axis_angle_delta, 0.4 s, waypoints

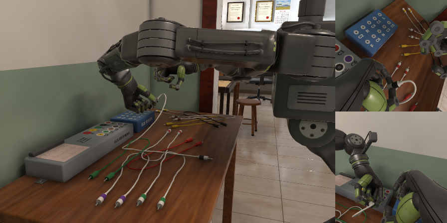R 467 -57 189, 28 58 -76, 92 6 39, 22, tips 17 21 107, 17 72 107, 6 44 75, -10 40 66, -21 39 60. L 473 6 123, -78 -26 -56, -59 61 54, 1, tips 19 -35 106, 20 -56 108, 6 -45 63, -10 -42 56, -22 -41 51. Base. Camera 133 888 333, 31 -92 -23, -95 -32 1

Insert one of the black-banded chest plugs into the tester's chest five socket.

right position: 0.3 4.3 -1.5; rotation: 0.31 0.14 -0.94 0.1; gripper: 2.2; thumb: 0.0 0.0 0.1; index: 0.0 0.0 0.0; middle: 0.0 0.0 0.0; ring: 0.0 0.0 0.0; little: 0.0 0.0 0.0
left position: 1.2 -0.3 0.6; rotation: 0.03 0.25 0.97 12.5; gripper: 0.0; thumb: 0.1 -0.7 -0.4; index: 0.1 0.8 -0.5; middle: 0.0 0.0 0.0; ring: 0.0 0.0 0.0; little: 0.1 0.0 0.1
base: 0.0 0.0 0.0
